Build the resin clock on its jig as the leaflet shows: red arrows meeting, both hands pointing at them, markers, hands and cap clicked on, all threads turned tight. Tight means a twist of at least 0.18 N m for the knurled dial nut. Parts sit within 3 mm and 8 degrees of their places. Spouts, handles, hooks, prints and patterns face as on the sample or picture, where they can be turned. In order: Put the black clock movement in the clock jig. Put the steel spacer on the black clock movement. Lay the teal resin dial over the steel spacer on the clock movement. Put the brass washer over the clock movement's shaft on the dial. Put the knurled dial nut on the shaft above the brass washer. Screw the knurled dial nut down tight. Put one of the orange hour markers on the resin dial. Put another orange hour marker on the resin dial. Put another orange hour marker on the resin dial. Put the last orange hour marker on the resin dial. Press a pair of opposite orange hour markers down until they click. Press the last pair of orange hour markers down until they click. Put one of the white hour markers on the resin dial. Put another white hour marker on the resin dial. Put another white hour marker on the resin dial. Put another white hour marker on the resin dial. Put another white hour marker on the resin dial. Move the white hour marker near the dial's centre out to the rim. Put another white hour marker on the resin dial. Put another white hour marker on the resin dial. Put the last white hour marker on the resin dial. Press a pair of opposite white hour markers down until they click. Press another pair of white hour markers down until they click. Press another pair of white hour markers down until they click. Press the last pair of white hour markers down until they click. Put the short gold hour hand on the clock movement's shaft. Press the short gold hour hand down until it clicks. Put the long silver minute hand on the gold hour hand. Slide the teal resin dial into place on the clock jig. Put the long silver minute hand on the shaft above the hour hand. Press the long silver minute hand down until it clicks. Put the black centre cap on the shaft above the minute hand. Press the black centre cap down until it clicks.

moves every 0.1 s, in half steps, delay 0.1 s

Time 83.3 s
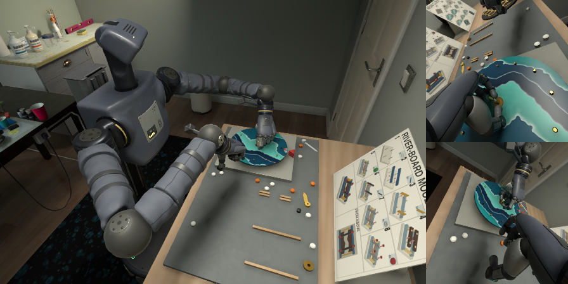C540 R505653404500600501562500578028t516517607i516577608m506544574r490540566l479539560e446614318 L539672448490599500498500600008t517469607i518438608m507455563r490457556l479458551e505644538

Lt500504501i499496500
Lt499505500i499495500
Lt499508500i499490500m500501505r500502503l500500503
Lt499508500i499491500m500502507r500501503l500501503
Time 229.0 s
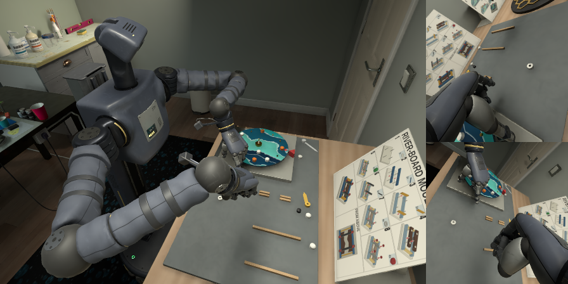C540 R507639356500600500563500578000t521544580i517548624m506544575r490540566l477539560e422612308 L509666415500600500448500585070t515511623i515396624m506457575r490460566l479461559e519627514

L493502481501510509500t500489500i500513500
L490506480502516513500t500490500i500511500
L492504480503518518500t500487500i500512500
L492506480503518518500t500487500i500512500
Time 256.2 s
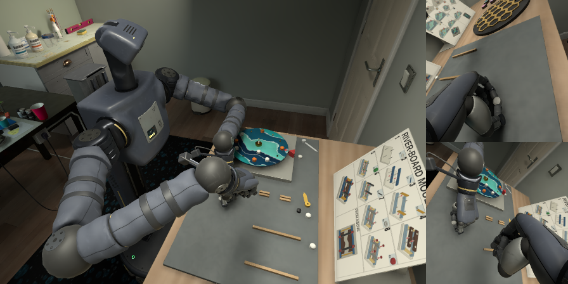C540 R507639356500600500563500578000t521544580i517548624m506544575r490540566l477539560e422612308 L498683386490599498480500598004t518467606i518441608m506455563r490459557l478458551e516647489

L497482503t500499499i500503499m500500501l500500501
L501470509m500500502r500499501
L514466530r500500502l501501502
L530468562m500500502
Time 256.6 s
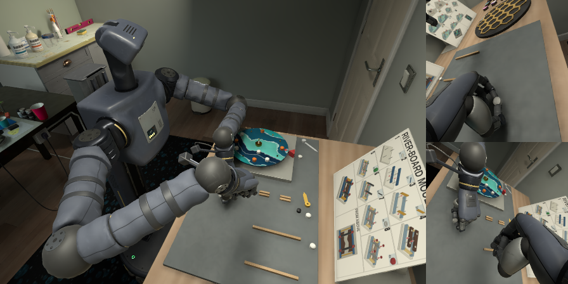C540 R507639356500600500563500578000t521544580i517548624m506544575r490540566l477539560e422612308 L499677389490599498480500598004t518467606i518440608m506455565r490458558l478459552e518644491

L543474587
L547480597i501504498r500500501l500500501e497478600
L547482597t500498499e491476600
L547482595t500499499r500500499
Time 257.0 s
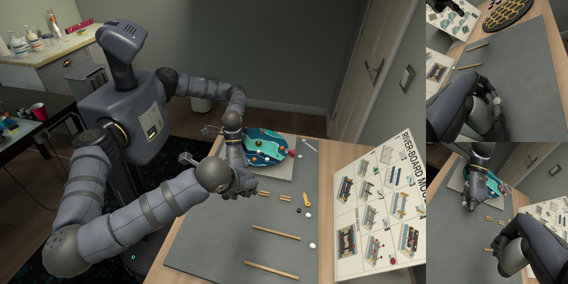C540 R508639356500600500563500578000t521544580i517548624m506544575r490540566l477539560e422611308 L509672408490599497480500598004t518467606i518440608m506455566r490458559l478459554e517640512

L547484595r500500499
L548484593
L541486581r500500501
L529490560
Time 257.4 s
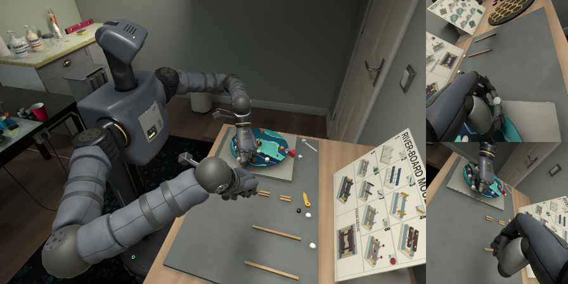C540 R507639356500600500563500578000t521544580i517548624m506544575r490540566l477539560e422612308 L519669427490599497480501598004t518467606i518440608m506455566r490458559l478459554e511636531

L516496537m500501501
L506498514
hold
hold
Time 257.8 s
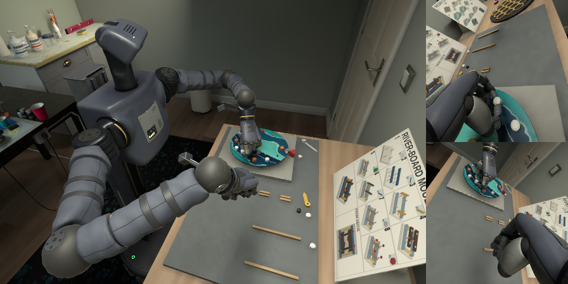C540 R507639356500600500563500578000t521544580i517548624m506544575r490540566l477539560e422612308 L522668432490599498480500598004t518467606i518440608m506456567r490458559l478459554e510635535

hold
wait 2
L496502499
hold
hold
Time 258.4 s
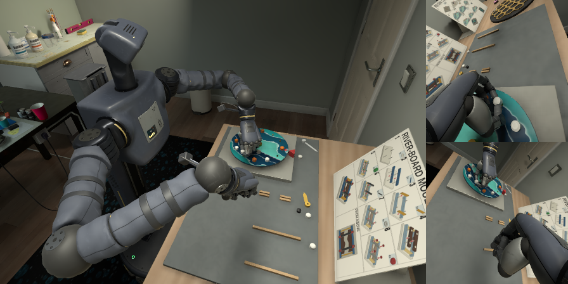C540 R507639356500600500563500578000t521544580i517548624m506544575r490540566l477539560e422612308 L521668432490599498480500598004t518467606i518440608m506456567r490458559l478459554e510635535

L497502501
hold
L497504501
L499510502
L501518503
L501522503
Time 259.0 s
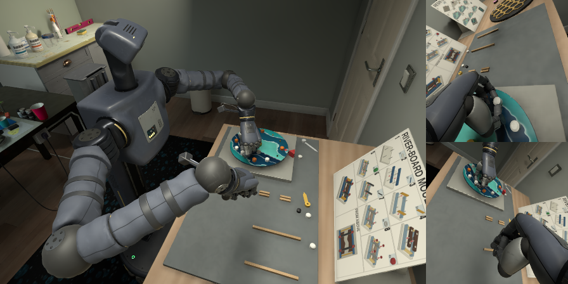C540 R507639356500600500563500578000t521544580i517548624m506544575r490540566l477539560e422612308 L522670432490599498480500598004t518467606i518440608m506456567r490458559l478459554e509635535

L500520500
L498512499
hold
L497502501
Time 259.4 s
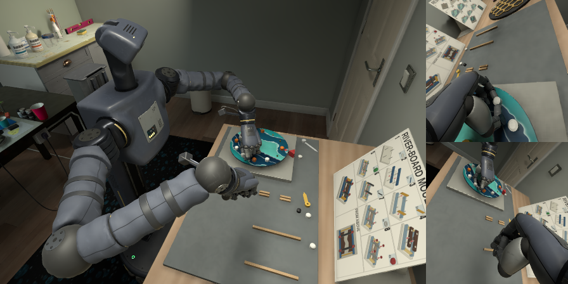C540 R507639356500600500563500578000t521544580i517548624m506544575r490540566l477539560e422612308 L522672432490599498480500598004t518467606i518441608m506456567r490458559l478459554e509637535

hold
Li500503499
Lt500499500i500501500
Lt500501500i500499500
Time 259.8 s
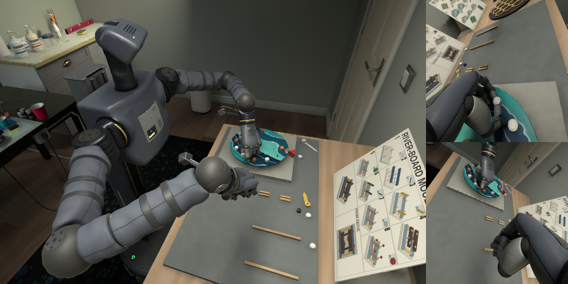C540 R507639356500600500563500578000t521544580i517548624m506544575r490540566l477539560e422612308 L522672432490599498480500598004t518467606i518440608m506456567r490458559l478459554e509637535

Lt500503501i500498500
Lt500504501i500497500
Lt500505500i500496500
Lt499505500i499495500m500500503r500500502l500501502
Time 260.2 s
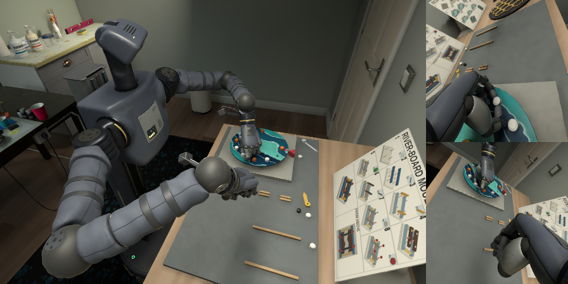C540 R507639356500600500563500578000t521544580i517548624m506544575r490540566l477539560e422612308 L522672432490599498480500598009t518471606i518437608m506456567r490458559l478459554e509637535

Li499496500m500500505r500500503l501502503
Lt500501500i499497500m500500506r500499503
Li499498500r500500502l501501503
Li500499500r500500502
